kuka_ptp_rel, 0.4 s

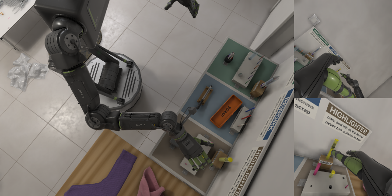R joints 33 42 -20 82 4 -59 61, 635 -474 120, 40 -12 -91, 67 -64 38, 27, tips 76 74 95, 20 128 112, 3 102 126, -16 115 117, -38 109 96. L joints 44 61 -60 119 39 14 114, 438 69 325, -11 -99 13, -98 9 -18, 96, tips 15 12 123, 21 -106 124, 4 -106 125, -13 -107 122, -28 -104 102. Torso joints 431. Base. Camera 421 -550 1061, -6 27 -96, 98 20 0

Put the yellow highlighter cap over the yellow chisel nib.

R: GRIP(70.5)
R: SET_thumb({thumb_x -54.2, thumb_y -53.5, thumb_z 9.4})
R: SET_index({index_x -2.1, index_y -8.7, index_z 3.5})
R: SET_middle({middle_x 2.1, middle_y -17.2, middle_z -38.0})
R: SET_ring({ring_x 2.9, ring_y -32.3, ring_z -46.8})
R: SET_little({little_x 11.3, little_y -43.9, little_z -40.9})
